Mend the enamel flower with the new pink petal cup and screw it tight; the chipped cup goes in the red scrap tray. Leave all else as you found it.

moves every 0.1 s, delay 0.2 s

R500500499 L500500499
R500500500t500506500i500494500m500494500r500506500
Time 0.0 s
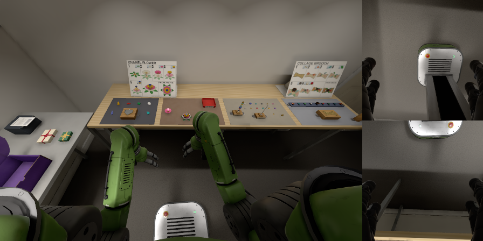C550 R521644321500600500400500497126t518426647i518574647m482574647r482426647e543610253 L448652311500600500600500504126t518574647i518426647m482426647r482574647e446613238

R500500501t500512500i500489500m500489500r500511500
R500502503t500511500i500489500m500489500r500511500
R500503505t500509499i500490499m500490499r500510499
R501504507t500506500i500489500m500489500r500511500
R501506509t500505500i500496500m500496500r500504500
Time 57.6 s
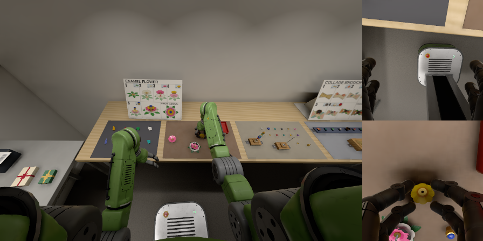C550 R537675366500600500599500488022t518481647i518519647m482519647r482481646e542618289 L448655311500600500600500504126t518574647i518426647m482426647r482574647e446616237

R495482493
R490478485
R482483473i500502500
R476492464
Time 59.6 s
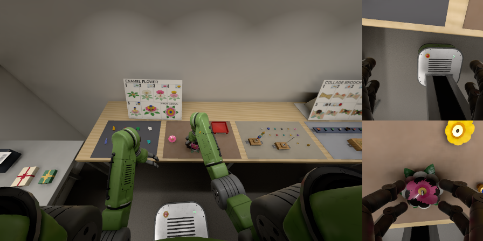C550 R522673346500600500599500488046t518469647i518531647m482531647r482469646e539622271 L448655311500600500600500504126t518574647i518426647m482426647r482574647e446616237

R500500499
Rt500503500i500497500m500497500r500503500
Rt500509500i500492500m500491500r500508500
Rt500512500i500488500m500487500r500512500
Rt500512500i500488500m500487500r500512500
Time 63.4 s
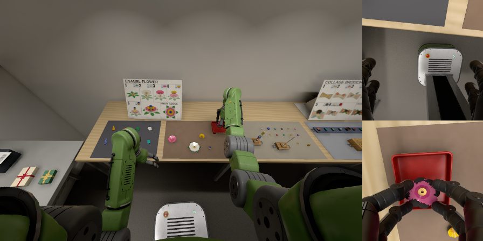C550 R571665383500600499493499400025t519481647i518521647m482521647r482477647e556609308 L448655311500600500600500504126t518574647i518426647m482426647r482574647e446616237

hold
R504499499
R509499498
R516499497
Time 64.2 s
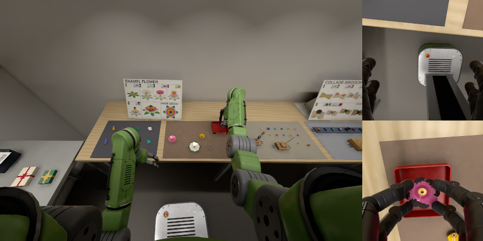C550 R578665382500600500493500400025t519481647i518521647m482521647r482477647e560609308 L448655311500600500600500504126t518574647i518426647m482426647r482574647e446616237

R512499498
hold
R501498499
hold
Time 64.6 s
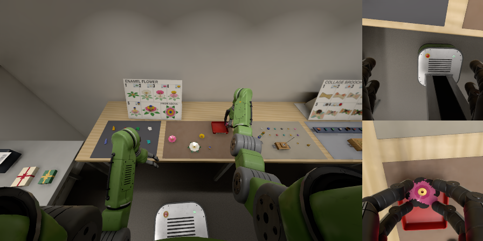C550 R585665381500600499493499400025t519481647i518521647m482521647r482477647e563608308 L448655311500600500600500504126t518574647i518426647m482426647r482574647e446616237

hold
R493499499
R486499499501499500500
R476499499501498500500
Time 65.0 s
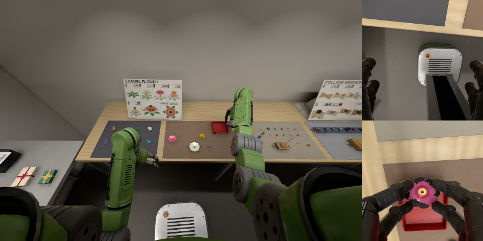C550 R585665382500600500493500400025t519481647i518521647m482521647r482477647e563608308 L448655311500600500600500504126t518574647i518426647m482426647r482574647e446616237

R470499499500498500500
R473499499499498500500
R481499499500498500500
R491499499
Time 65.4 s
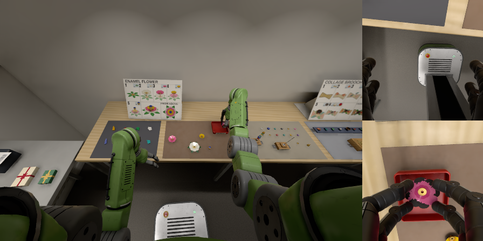C550 R577665382500600500495500400025t519481647i518521647m482521647r482477647e559610307 L448655311500600500600500504126t518574647i518426647m482426647r482574647e446616237

hold
hold
R499503499
R498507499
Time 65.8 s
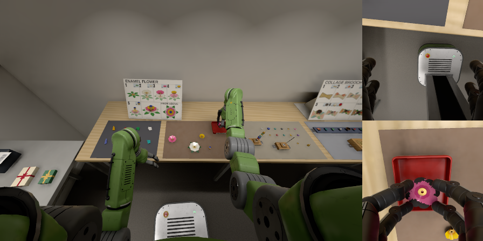C550 R572665382500600500497500400025t519481647i518521647m482521647r482477647e557610307 L448655311500600500600500504126t518574647i518426647m482426647r482574647e446616237

R498512499
R499515499
R500514499
R500510499
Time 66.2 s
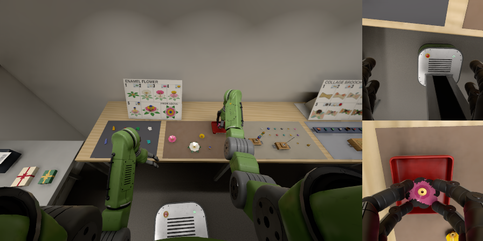C550 R571668382500600500497500400025t519481647i518521647m482521647r482477647e556611307 L448655311500600500600500504126t518574647i518426647m482426647r482574647e446616237

R500506499
R500504499
hold
hold
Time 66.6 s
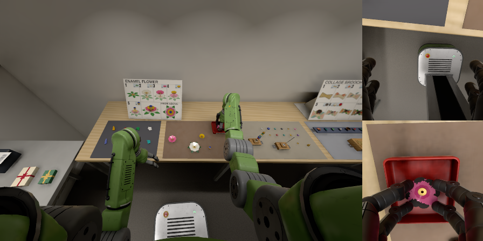C550 R571673382500600500497500400025t519481647i518521647m482521647r482477647e556613306 L448655311500600500600500504126t518574647i518426647m482426647r482574647e446616237

Rr500510497
Rt500503499i500495498m500494498r500507498
Rt500497499i500501499m500501499r500500499
Rt500493500i500505500m500505500r500496500
Rt499492500i500506500m500506500
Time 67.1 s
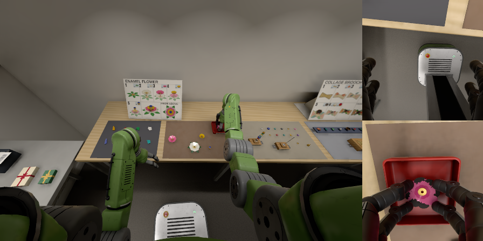C550 R571674382500600500497500400025t519480646i518521646m482521646r482477647e556613306 L448655311500600500600500504126t518574647i518426647m482426647r482574647e446616237

Ri500506501m500506501r500495500
Rt500498500i500503500m500503500r500498500
hold
R500498499t500497500i500503500m500503500r500497500
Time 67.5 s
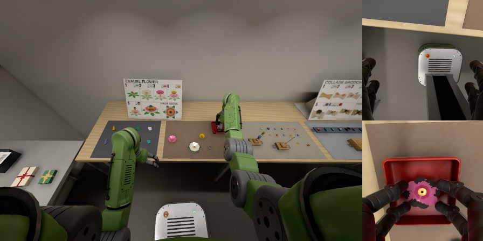C550 R571674382500600500497500400039t518473646i518527646m482527647r482473647e556613306 L448655311500600500600500504126t518574647i518426647m482426647r482574647e446616237

R499492499t500495500i500505500m500505500r500495500
R497486498
R487481495
R473480491
R460487488
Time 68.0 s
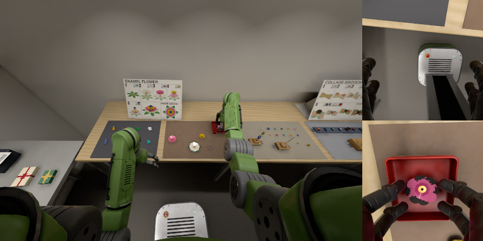C550 R570670382500600500497500400047t518468646i518532646m482531647r482468647e555613305 L448655311500600500600500504126t518574647i518426647m482426647r482574647e446616237

R451495486
R447500485
R447501485499500500500
R448501485
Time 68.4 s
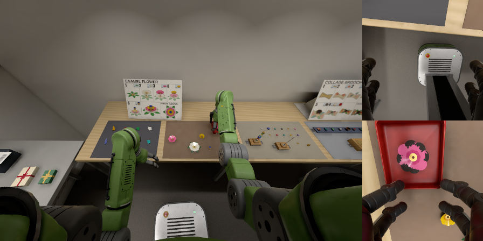C550 R553666378500600501497501400048t518468646i518532646m482532647r482468647e547616300 L448655311500600500600500504126t518574647i518426647m482426647r482574647e446616237

R449501485
R448501485
R448501484
R448501485
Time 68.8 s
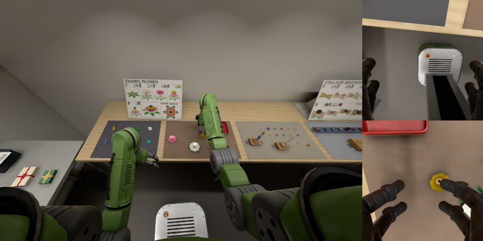C550 R533666373501600500497500400048t518468646i518532646m482532647r482468647e540618297 L448655311500600500600500504126t518574647i518426647m482426647r482574647e446616237

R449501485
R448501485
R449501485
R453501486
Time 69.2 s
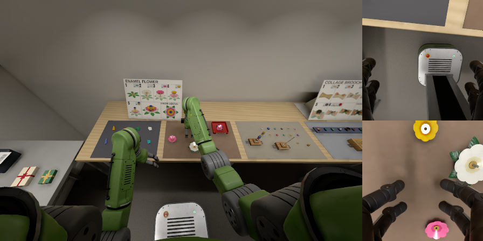C550 R507667367501600500497500400048t518468646i518532646m482532647r482468647e529619294 L448655311500600500600500504126t518574647i518426647m482426647r482574647e446616237

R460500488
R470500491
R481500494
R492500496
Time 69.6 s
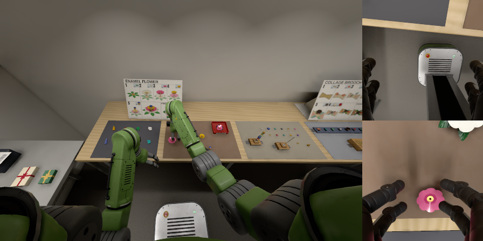C550 R488668362501600500497500400048t518468646i518532646m482532647r482468647e521618294 L448655311500600500600500504126t518574647i518426647m482426647r482574647e446616237

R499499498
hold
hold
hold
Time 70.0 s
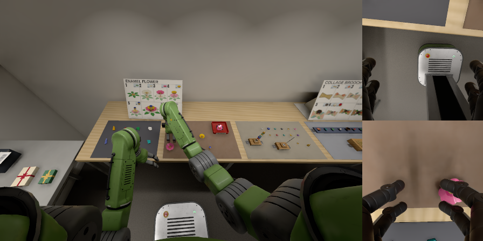C550 R484668361500600500497500400048t518468646i518532646m482532647r482468647e520618294 L448655311500600500600500504126t518574647i518426647m482426647r482574647e446616237

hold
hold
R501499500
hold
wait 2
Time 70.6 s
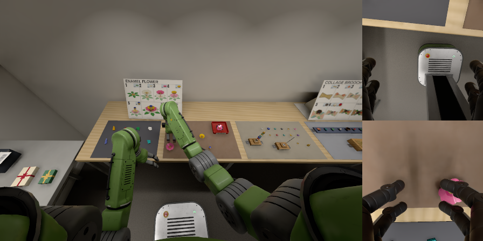C550 R485668361500600500497500400048t518468646i518532646m482532647r482468647e520618294 L448655311500600500600500504126t518574647i518426647m482426647r482574647e446616237

R500499495
R499499490
R497500483
R495500478
R494500475
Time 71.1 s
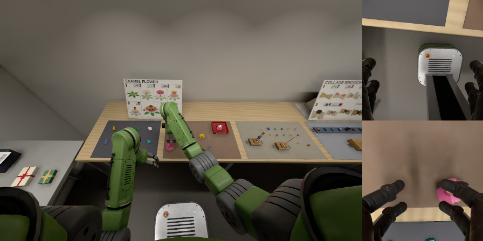C550 R484668359500600500497500400048t518468646i518532646m482532647r482468647e521620291 L448655311500600500600500504126t518574647i518426647m482426647r482574647e446616237

R494499475
R496499481
R498500488
R499500494
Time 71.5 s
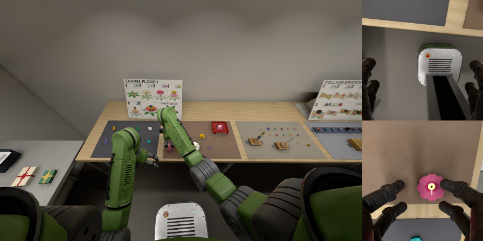C550 R481668350500600500497500400048t518468646i518532646m482532647r482468647e521622286 L448655311500600500600500504126t518574647i518426647m482426647r482574647e446616237

hold
hold
hold
R501505499
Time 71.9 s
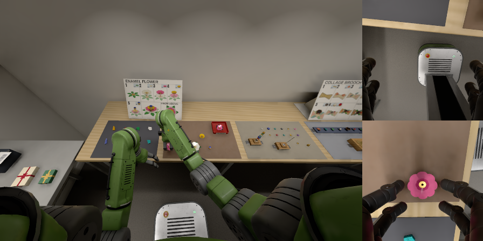C550 R481668347500600500497500400048t518468646i518532646m482532647r482468647e522623284 L448655311500600500600500504126t518574647i518426647m482426647r482574647e446616238

R501511499
R501514499
R501514499
R501511500
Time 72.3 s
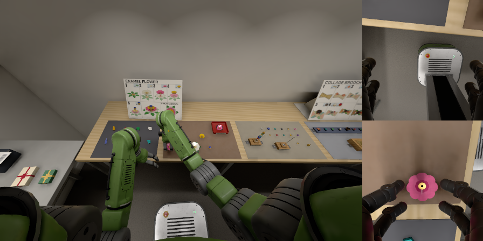C550 R481671347500600500497500400048t518468646i518532646m482532647r482468647e522624284 L448655311500600500600500504126t518574647i518426647m482426647r482574647e446616238

R501507499
hold
R501500499
hold
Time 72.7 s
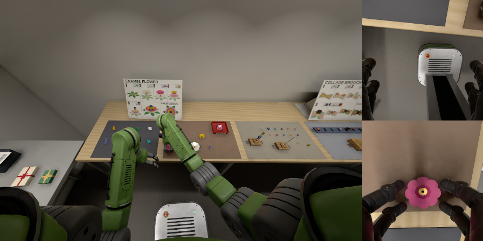C550 R481675347500600500497500400048t518468646i518532646m482532647r482468647e522625283 L448655311500600500600500504126t518574647i518426647m482426647r482574647e446616237

Rt500503500i500498500m500497500r500503500
Rt500508500i500492500m500492500r500509500
Rt500512500i500488500m500488500r500512500
Rt500512500i500488500m500488500r500512500
Rt500502500i500496500m500499500r500501500
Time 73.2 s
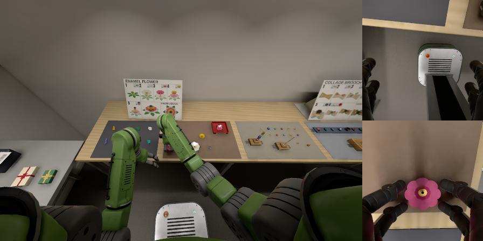C550 R481676347500600500497500400043t518471646i518530646m482529647r482471647e522625283 L448655311500600500600500504126t518574647i518426647m482426647r482574647e446616237

Rt500504499i500494499m500493498r500507498
R501501499t500506498i500490497m500490497r500510497
R501497499
R501491499
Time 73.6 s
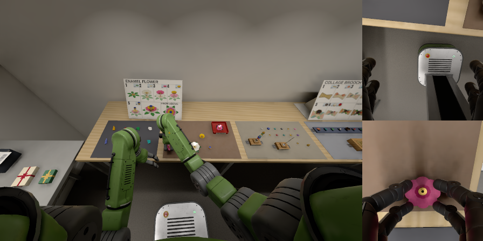C550 R481675347500600500497500400027t519479646i518522647m482522647r482478647e522625284 L448655311500600500600500504126t518574647i518426647m482426647r482574647e446616238

R501483499
R501479499
R500481499
R500486499
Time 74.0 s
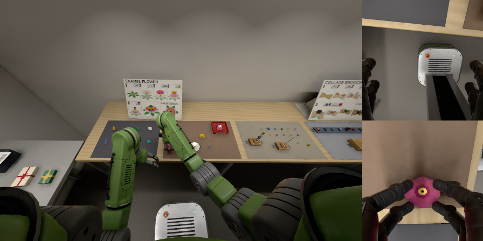C550 R481671347500600500497500400026t519480646i518522647m482521647r482478647e522624283 L448655311500600500600500504126t518574647i518426647m482426647r482574647e446616237

R500492499
hold
hold
hold
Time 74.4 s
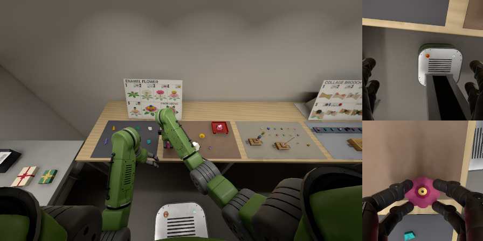C550 R481665347500600500497500400026t519480646i518522647m482521647r482479647e521622284 L448655311500600500600500504126t518574647i518426647m482426647r482574647e446616238

R506499499
R513499499
R523499499
R531499499
